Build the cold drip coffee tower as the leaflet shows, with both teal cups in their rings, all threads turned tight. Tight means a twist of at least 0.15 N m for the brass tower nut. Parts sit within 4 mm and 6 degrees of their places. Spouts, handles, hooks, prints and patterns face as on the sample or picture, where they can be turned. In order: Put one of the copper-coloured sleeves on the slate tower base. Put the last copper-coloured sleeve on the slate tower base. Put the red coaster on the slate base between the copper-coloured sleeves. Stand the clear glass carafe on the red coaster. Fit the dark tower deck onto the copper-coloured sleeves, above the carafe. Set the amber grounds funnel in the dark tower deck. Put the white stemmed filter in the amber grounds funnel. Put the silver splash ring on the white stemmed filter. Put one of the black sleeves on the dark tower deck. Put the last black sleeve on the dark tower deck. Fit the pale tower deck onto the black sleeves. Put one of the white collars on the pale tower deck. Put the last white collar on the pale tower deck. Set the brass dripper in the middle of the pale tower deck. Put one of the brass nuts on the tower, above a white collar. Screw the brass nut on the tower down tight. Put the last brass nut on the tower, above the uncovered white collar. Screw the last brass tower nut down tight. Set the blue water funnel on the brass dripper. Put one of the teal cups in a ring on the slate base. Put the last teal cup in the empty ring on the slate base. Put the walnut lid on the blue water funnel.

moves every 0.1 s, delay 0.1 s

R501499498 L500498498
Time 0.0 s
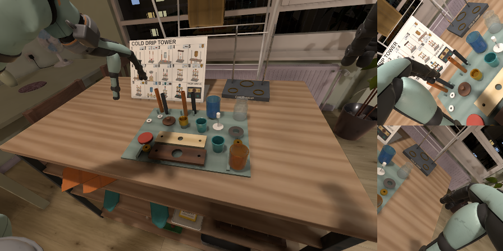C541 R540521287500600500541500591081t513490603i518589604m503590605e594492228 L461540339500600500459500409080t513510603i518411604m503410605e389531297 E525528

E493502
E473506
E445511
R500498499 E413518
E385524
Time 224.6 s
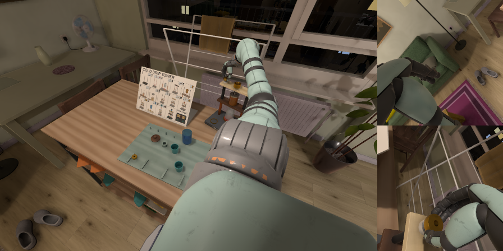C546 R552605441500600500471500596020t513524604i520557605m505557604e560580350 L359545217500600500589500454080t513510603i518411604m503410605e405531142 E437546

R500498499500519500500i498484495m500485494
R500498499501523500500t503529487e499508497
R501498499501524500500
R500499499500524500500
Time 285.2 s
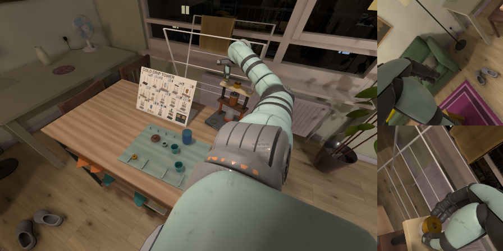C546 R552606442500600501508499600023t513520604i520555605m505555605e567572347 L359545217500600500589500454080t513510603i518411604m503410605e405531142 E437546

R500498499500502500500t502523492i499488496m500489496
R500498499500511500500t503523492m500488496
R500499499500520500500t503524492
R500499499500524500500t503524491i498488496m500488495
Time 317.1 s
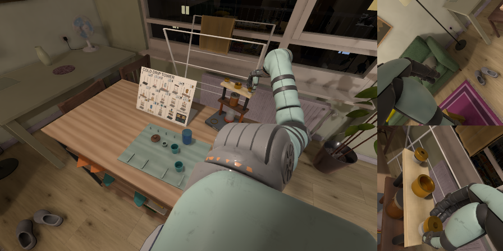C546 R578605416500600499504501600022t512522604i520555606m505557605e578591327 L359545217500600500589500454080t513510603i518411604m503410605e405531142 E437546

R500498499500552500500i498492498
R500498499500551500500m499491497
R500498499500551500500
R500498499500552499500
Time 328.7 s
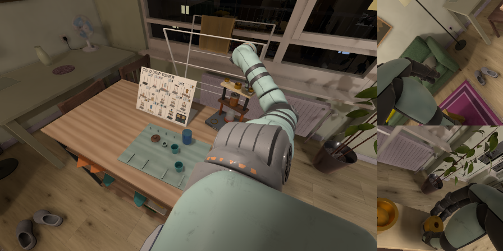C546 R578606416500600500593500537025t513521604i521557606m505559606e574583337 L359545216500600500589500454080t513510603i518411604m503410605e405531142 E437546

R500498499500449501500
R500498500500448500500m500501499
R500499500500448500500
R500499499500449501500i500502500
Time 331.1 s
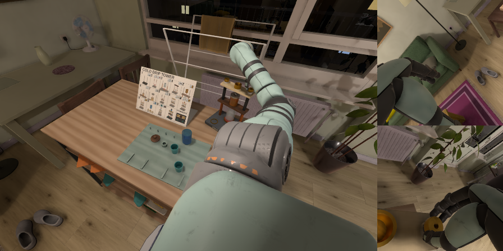C546 R577605416500600500600500509021t513522604i520554606m505557605e569579343 L359545216500600500589500454080t513510603i518411604m503410605e405531142 E437546

R499498498500499501500t500501500i501500500m499501500
R499498498500481501500t500499500i500501500m500501500
R499499498500460501500t500498500i500502500m500502500
R500499498500450501500t500497500i500502500m500502500
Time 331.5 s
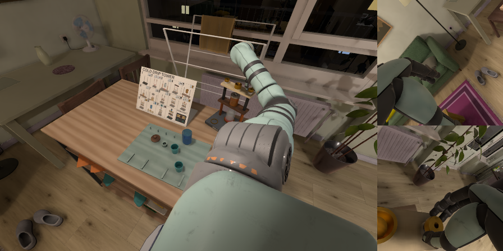C546 R578605416500600500598500519024t513521604i521556606m505559606e572580341 L359545216500600500589500454080t513510603i518411604m503410605e405531142 E437546

R501498498500449500500i500502500m500502500
R501498499500449500500t500499499i500501499
R500498499500448501500t500500499i499503500m500500499
R500498500500448501500t500499500
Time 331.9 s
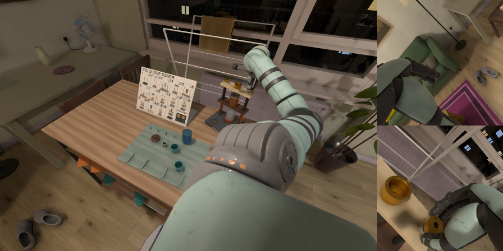C546 R577605416500600499558500582028t513519604i521558606m505561606e583581328 L359545217500600500589500454080t513510603i518411604m503410605e405531143 E437546

R500499500500449501500t500499501i499502500
R500499499500449501500
R499498499501452501500t500502500i500495499m501498500
R499498500501468500500t500505500i500494500m501496501
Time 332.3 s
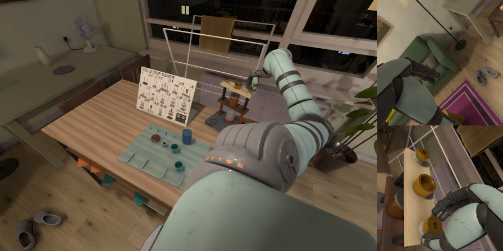C546 R577605416500600499483501599030t513518604i520560606m505561605e585581324 L359545217500600500589500454080t513510603i518411604m503410605e405531142 E437546

R500499500500489500500t500505500
R500499499500517500500t500499500i500495500m500495500e503503494
R499499499500540500500t500499500i500499500m500494500
R499499499500550500500m500496500e506500490
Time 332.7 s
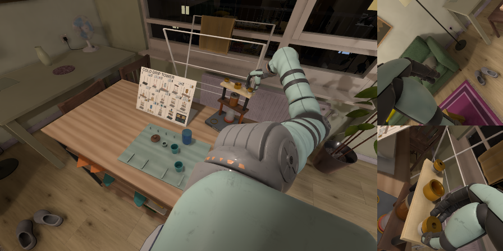C546 R577605416500600499467500594024t513519605i520555606m506556606e585581325 L359545217500600500589500454080t513510603i518411604m503410605e405531142 E437546

R500499499500552500500t501508499i499497499m500498499
R500499499500552500500t501513497i499493498m499495497
R500499498500552499500t501515496i499492497m499493496e490495518
R500498499500551499500i499492498m499492497
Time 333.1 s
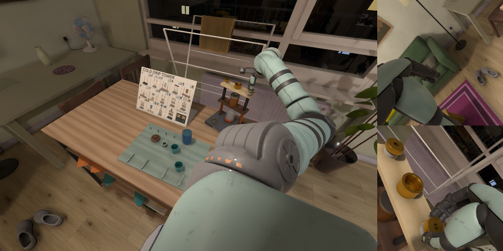C546 R577606416499600499542501591022t513521604i520554605m506556606e586579325 L359545217500600500589500454080t513510603i518411604m503410605e405531142 E437546

R500498499500551500500t500512497
R500498498500552500500
R500497498500549499500t500509498i499494498m500494498
R499497498499532499500t500503499i499498499m500498499
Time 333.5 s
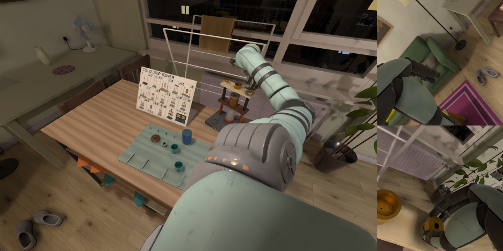C546 R577606416499600501594501535020t513522604i521554605m505556605e577577337 L359545217500600500589500454080t513510603i518411604m503410605e405531142 E437546

R499497498499510499500t500499500i500501500m500501500
R499498497500482500500i500501500m500501500
R499498497500460501500t501498500i500502500m500501500
R500498498500451501500t500497500i500502500m500502500
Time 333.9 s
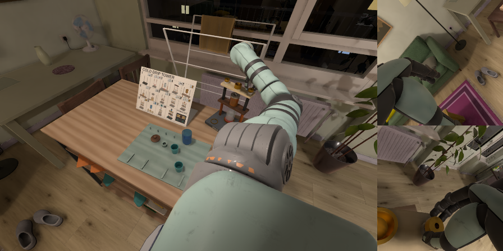C546 R577606416500600500598500519024t513521604i521555606m505559606e574577340 L359545216500600500589500454080t513510603i518411604m503410605e405531142 E437546

R501498499500449500500i500502500
R500498499500448500500t500499500
R500499500500448500500
R500499500500448500500i499503499
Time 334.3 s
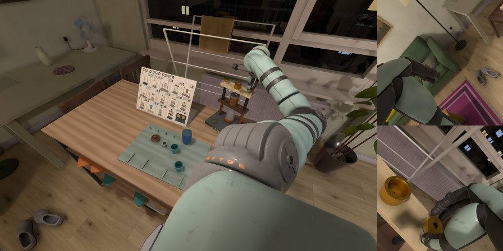C546 R577605416500600500558500582028t513519604i521558606m505560606e584580328 L359545217500600500589500454080t513510603i518411604m503410605e405531143 E437546

R500499499500448501500
R500499499500449501500i499502500
R500499500500452501500t499502500i500498500m500496499
R499498500500468501500t499504500i500496500m500494499
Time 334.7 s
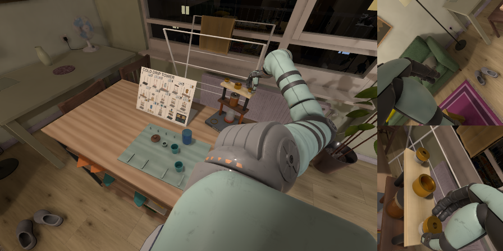C546 R578606416500600499483501599030t513519604i520561605m505561606e586581324 L359545217500600500589500454080t513510603i518411604m503410605e405531142 E437546

R499498500501489500500t499499500i500496500
R499499500500518500500i500496500m500495500e503504493
R499499499499541500500i500496500m500496500
R499498498500549500500i500496500m500501500e506499491
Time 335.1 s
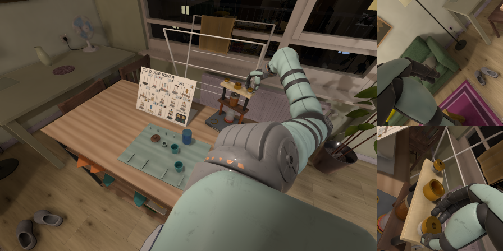C546 R577606416500600500461500592026t513518604i520557605m505555605e585580325 L359545217500600500589500454080t513510603i518411604m503410605e405531142 E437546

R500498498501551500500i500496500
R500499499500552500500t500503500i499500500m500497499
R500499499500551500500t501508499i499498499m500494498
R500498499500552500500t501512497i499495498m500491497
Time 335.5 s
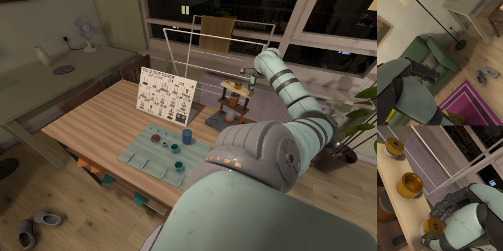C546 R577606416499600499542501591025t513518604i520554605m505557605e586578325 L359545217500600500589500454080t513510603i518411604m503410605e405531142 E437546

R500498499500552500500t501512497i499494498
R499498498500552499500
R499497498499548499500m499491497
R499497498500529499500
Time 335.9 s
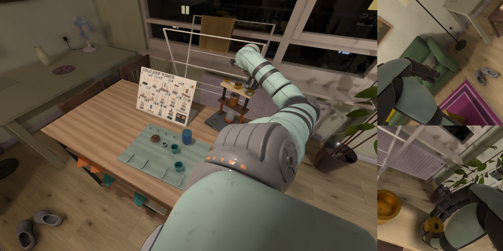C546 R577606416499600501594500534021t513521604i520553605m506556605e578574337 L359545217500600500589500454080t513510603i518411604m503410605e405531142 E437546

R499497498500510500500
Rt500508498i499496499m500492497
R499497498t500510498m500491497
R499497498500500500500t500508498m500493498
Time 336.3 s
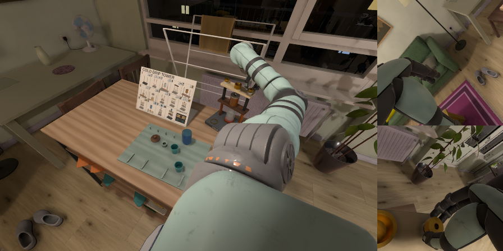C546 R578606416500600501600500509021t513521604i520553605m505556605e574572342 L359545216500600500589500454080t513510603i518411604m503410605e405531142 E437546

R498497498500502500500t500503499i500498499m500498499
R498498498500500501500t500499500i500501500m500501500
R498498498499481501500i500501500m500501500
R499498498499460501500t500498500i500502500m500501500
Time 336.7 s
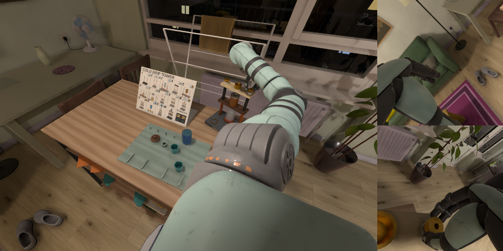C546 R577606416500600501600500508023t513520604i520554605m505557606e574572342 L359545216500600500589500454080t513510603i518411604m503410605e405531142 E437546

R500498498500450501500t500498500m500501500
R500498499500448500500t500499500
R500499499500449500500t500501500m500500499
R500499499500449500500t500501500
